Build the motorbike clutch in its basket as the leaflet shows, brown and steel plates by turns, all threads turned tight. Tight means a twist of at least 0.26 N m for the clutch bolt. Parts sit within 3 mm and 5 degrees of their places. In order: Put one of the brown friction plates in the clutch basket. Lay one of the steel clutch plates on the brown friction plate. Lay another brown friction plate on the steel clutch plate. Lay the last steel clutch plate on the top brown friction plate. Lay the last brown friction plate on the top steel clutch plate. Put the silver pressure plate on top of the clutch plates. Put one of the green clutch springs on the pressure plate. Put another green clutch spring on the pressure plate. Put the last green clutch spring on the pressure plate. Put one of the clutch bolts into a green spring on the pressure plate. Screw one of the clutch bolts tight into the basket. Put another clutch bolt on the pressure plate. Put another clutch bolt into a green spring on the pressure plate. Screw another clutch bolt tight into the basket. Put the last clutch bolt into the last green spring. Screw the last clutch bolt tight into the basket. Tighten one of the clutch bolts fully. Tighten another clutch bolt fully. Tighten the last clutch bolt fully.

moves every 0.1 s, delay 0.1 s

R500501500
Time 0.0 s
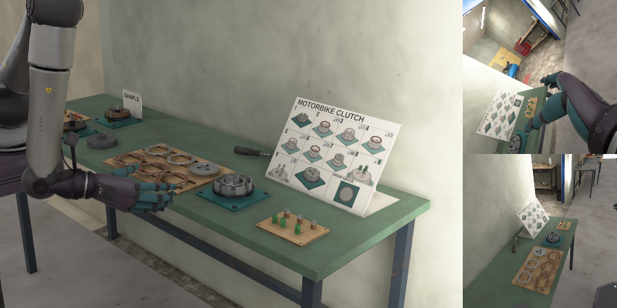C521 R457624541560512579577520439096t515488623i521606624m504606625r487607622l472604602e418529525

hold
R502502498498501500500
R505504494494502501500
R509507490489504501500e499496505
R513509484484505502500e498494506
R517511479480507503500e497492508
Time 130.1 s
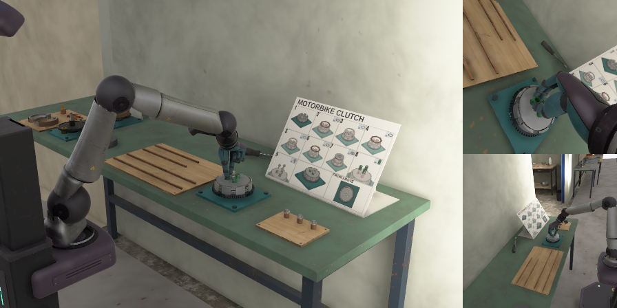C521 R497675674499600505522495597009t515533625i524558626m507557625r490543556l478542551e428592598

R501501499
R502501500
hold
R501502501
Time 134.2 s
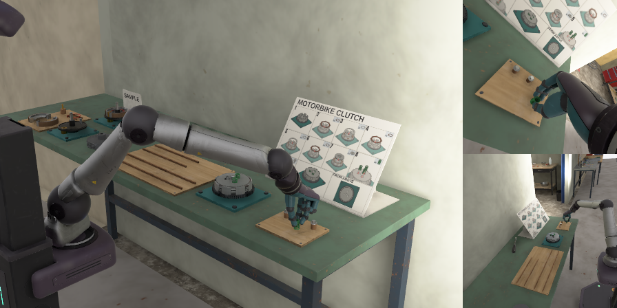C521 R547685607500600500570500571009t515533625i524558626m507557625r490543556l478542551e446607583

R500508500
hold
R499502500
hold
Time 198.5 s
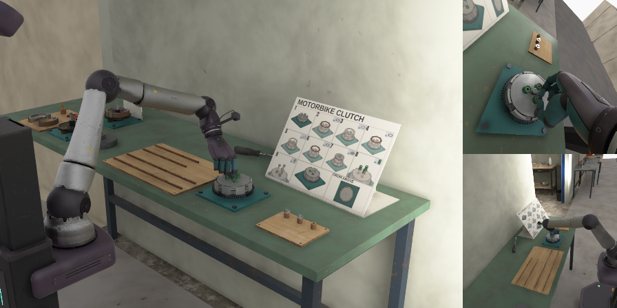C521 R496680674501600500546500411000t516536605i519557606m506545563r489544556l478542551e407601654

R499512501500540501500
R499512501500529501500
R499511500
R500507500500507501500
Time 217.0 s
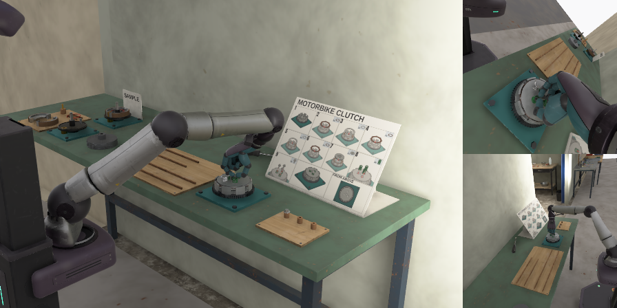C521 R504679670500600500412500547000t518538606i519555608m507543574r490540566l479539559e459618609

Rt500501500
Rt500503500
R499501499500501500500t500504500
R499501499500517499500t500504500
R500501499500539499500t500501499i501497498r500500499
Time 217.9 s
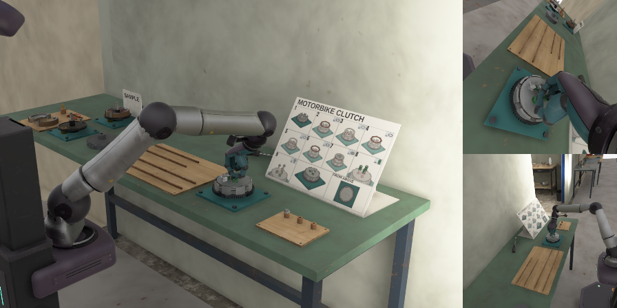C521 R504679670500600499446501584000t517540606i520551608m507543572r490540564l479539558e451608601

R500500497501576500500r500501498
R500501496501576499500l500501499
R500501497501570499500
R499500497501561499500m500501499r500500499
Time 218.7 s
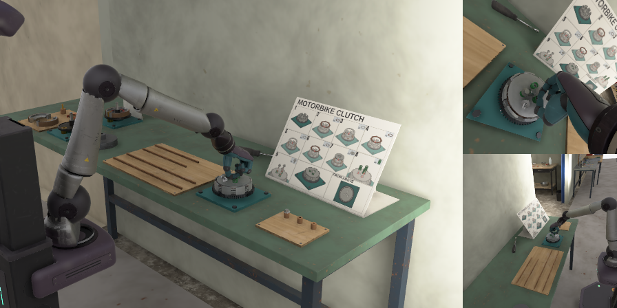C521 R504679668499600500579501561000t517540606i519551608m507544568r490541561l479540555e416587611

R499499500500546499500
R499500500499549499500
R499500499499553499500
R499499500499559498500i500499499
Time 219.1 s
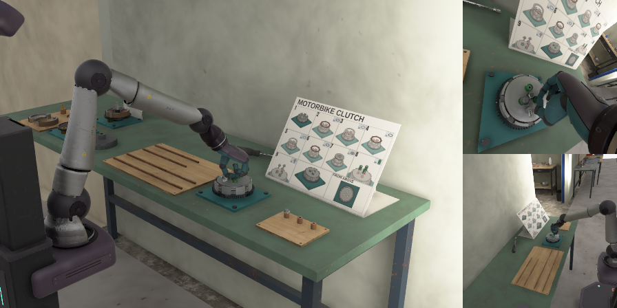C521 R503679668498600501599502515000t517540606i519551608m507544568r490541561l479540555e408587623

R499499499499566498500
R499500500498571499500
R499500501498574500500
R498501502499575500500
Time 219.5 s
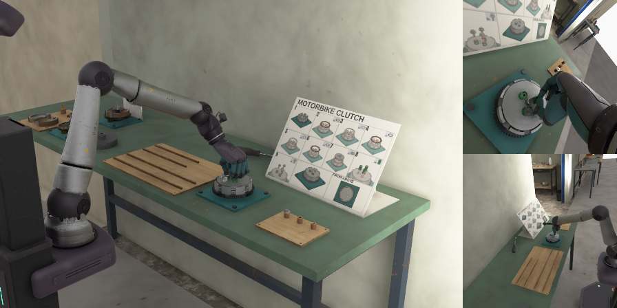C521 R503679668500600501586501448000t517540606i519551608m507544568r490541561l479540555e408592639

R497501502499576500500
R497502502499563500500
R497502502499540501500
hold
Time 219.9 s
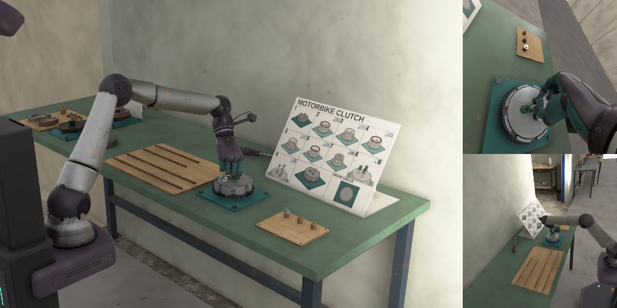C521 R503679668501600501521500402000t517540606i519551608m507544568r490541561l479540555e417605656

R498501500500506501500
hold
hold
hold
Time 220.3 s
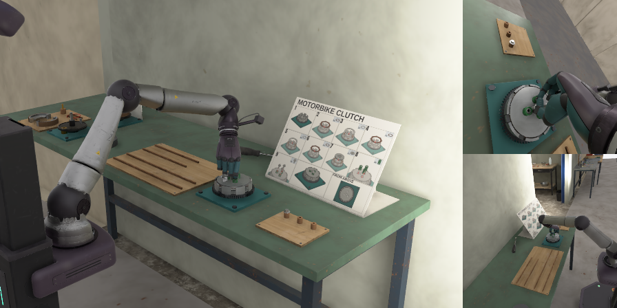C521 R502679669500600500504500400000t517540606i519551608m507544568r490541561l479540555e421609658

Rt500499499i500501499m500499501r500500501l500499501
Rt500495500i499507500m500500502r500500502l500500502
Rt500493501i499510500r500499505l500500502
Rt500494501m500500502l500500502
Rm499500502r500500502l500500502
R500500499500496500500m499500502r500500501
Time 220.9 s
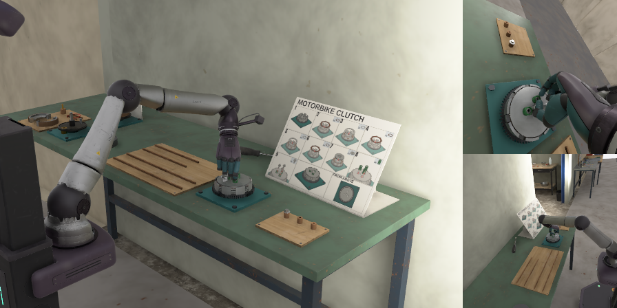C521 R502679669500600500505500400004t517534606i518560608m507544570r490540565l478540557e421609658

R501499498500477500500m500500502l500500501
R501498498500455500500m500500502
R500498498500437500500m500500502l501499501e464458460
R500499498500428500500
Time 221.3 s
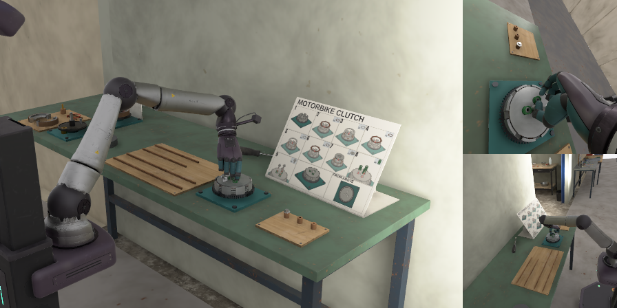C521 R503679668500600500524500403005t517532606i518562608m506544573r490540566l478540559e417605656

R500500498500425500500
R500500499500425500500t500501500
R500500499500430499500
R500500500501436499500
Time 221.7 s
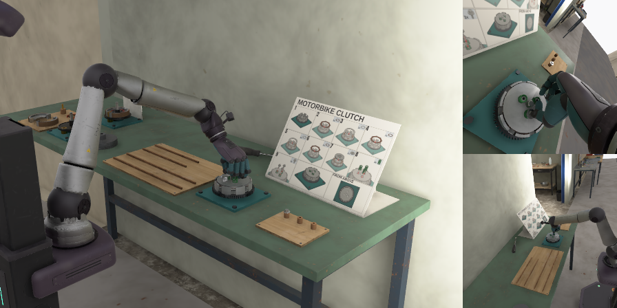C521 R503679668499600500586501450005t517532606i518562608m506544574r490540566l479539560e408592639

R500500500501442499500
R501500500501448499500
R502499499501452499500
R502499499501455499500
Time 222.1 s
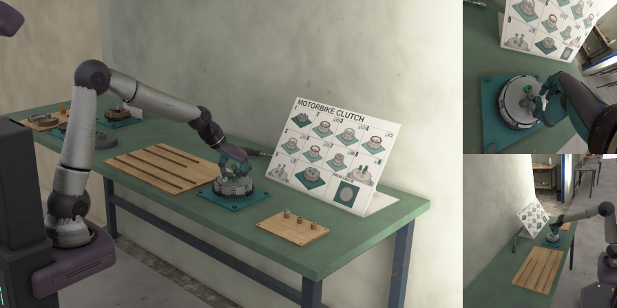C521 R503679668498600500599502515004t517533606i518562608m506544574r490540566l479539560e408587623

R502499499501455499500
R502500500501454499500
R502500500501453499500
R501499501502447500500
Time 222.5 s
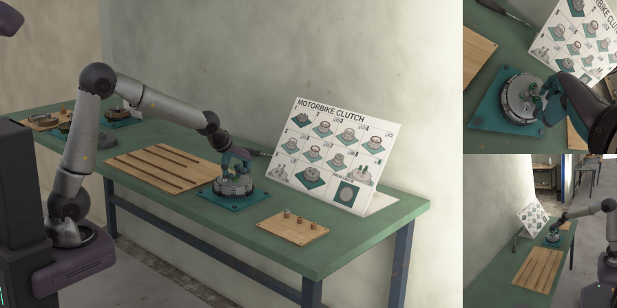C521 R504679668499600498579502561004t517533606i518562608m506544574r490540566l479539560e415587612

R501499501502438500500
R501499502502431501500
R501499501502426501500
R500499501502425501500
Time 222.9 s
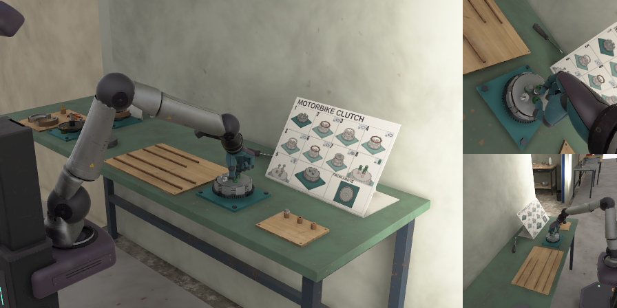C521 R504679669500600498526502596004t517533606i518562608m506544574r490540566l479539560e429593602

R499500500501425501500
R499502499501425501500
R498503499500426501500t500501500i500498500
R499504499500442501500t500504500i500496500
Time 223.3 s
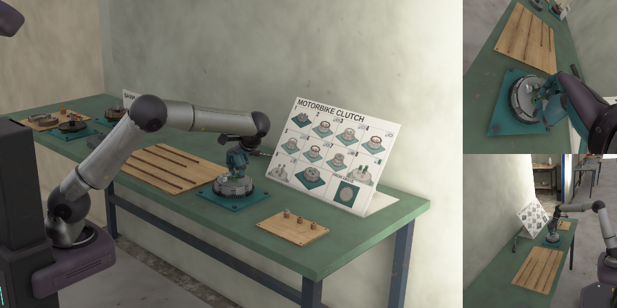C521 R504678670501600500446500584004t517533606i518562608m506544574r490540566l479539560e449607602

R499503499499464501500i500496500
Ri500496500
Ri500496500
Rt500501500i500496500
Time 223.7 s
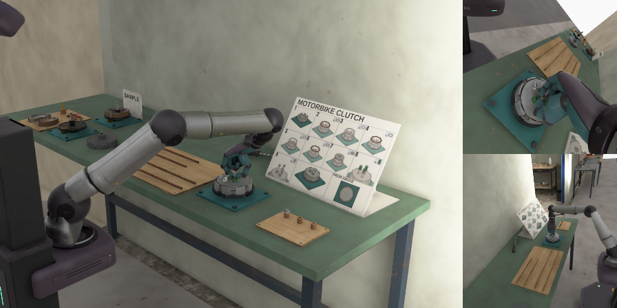C521 R504679670500600501412500547000t517537606i518558608m506544574r490540566l479539560e459617610

Rt500502500i501496500
Rt500502500i501496500
R499501499500501500500t500504500
R499501499500517500500t500504500
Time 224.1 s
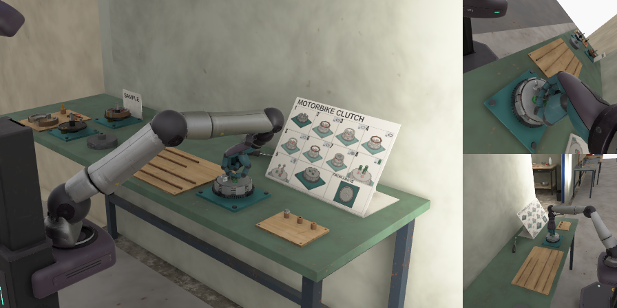C521 R504679670500600500411500546000t517539606i519554608m506544574r490540566l479539560e459618610

R500500499500539500500t500500499i500499499
R501500498500560500500t500501499i500496498m500500499r500500499l500500499
R501500498500570500500m500500497r500500498l500500498
R500500498500574500500t501504498i501495498r500500497l500500497
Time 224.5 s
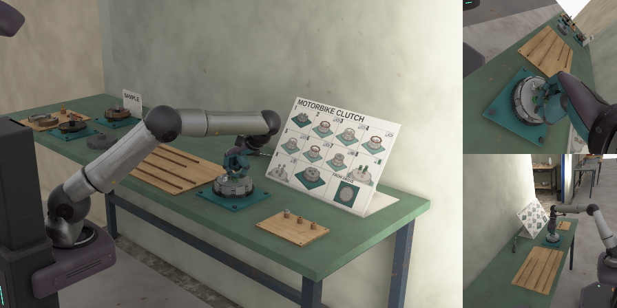C521 R504679670500600499430500572000t517540606i519552608m506544574r490540566l479539559e454612605

R500500498501576500500t501502499i501497499m500500497r500500497
R500500497501576499500m500500497l500500498
R500501496501576499500r500501498l500501498
R499501496500570499500
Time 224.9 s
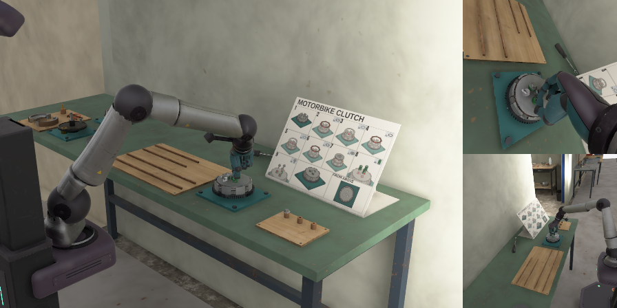C521 R504679669499600499506501600000t518540606i520551608m506544570r490540563l479539556e436596600

R499500497500561499500
R499499498500553499500i500498499r499501499
R499499499501548498500
R498499500501546498500
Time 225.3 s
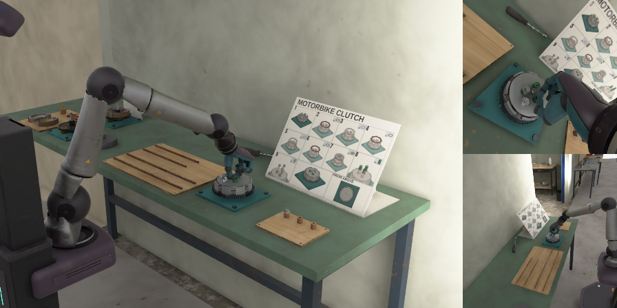C521 R504680668498600499570502571000t518540606i520551608m506544568r490541561l479540555e418588609

R498499501500545499500
R499499501500545499500
R499500500499549499500i500499499
R499500499499553499500
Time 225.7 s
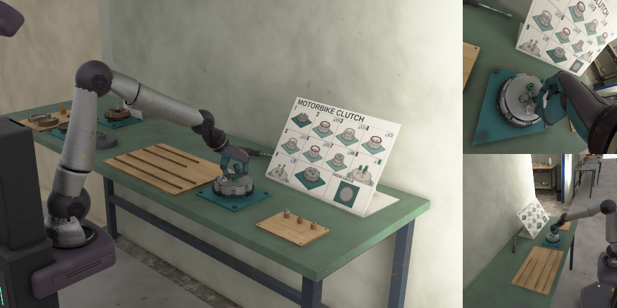C521 R503679668498600501596501528000t518540606i520551608m506544568r490541561l478540555e409587620

R499499499499559499500
R499499500499566499500
R499499500498571499500
R498500501498574499500
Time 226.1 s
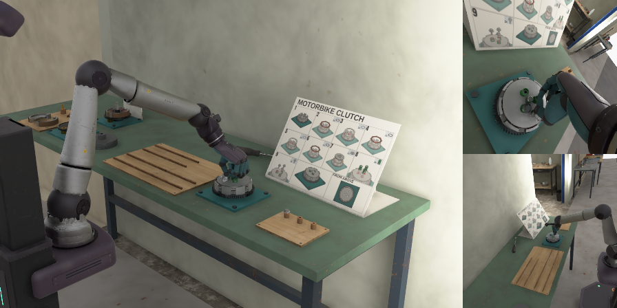C521 R503679668499600501594502466000t518540606i519551608m506544568r490541561l478540555e406590635

R498501502498575500500t500501499
R497501502499575500500
R497502503499563501500
R497502502499540501500
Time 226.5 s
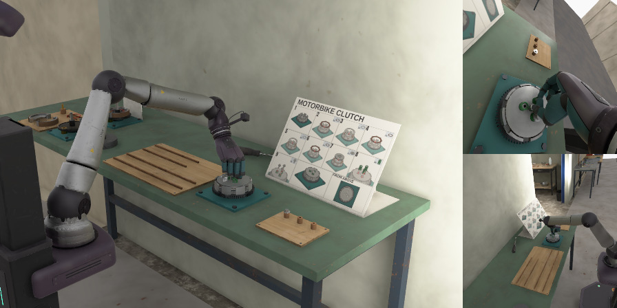C521 R503679668501600501539500408000t517539606i519551608m506544568r490541561l478540555e414602654

Rt500502499i500499499
R498501500500506501500
hold
hold
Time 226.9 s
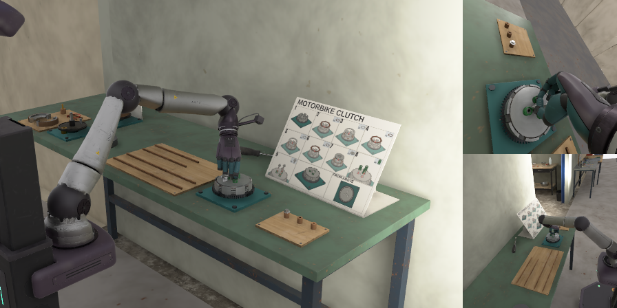C521 R502679669501600500505500400000t517540606i519551608m506544568r490541561l478540555e420610659

hold
Rt500499499i500501499m500500501r500500501l501499501
Rt500496500i499507500m500500502r500500502l500500502
Rt500493501i499510500r500501503l500500503
Rm500500502r500501503
